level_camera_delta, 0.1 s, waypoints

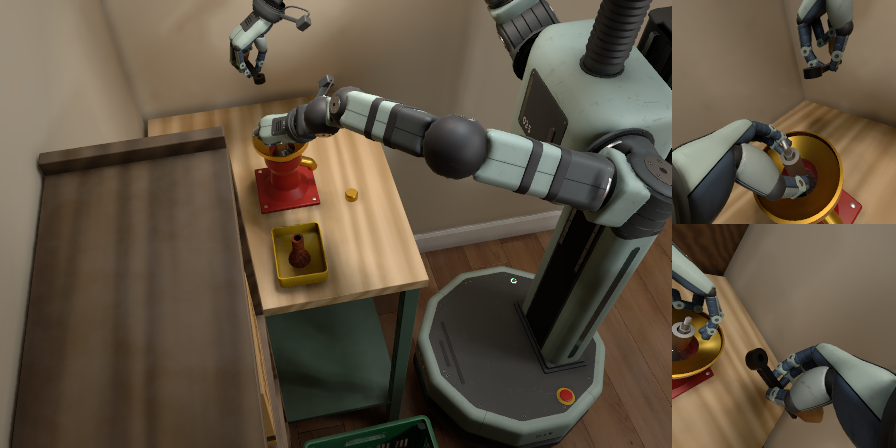R -188 796 1037, 0 100 -1, -92 0 -40, 9, tips 13 28 105, 21 49 106, 5 50 106, -8 36 47. L -129 867 916, 1 86 51, 100 3 -7, 42, tips 13 -12 104, 20 -66 105, 5 -66 105, -9 -34 54. Base. Camera 1833, -1 78 62, 100 2 0

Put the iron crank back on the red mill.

R500499500500500500491t502521492i497489496m500490495r500499501 L500498499500500500501t500500500i500500500m500500500r500500501 B500500500
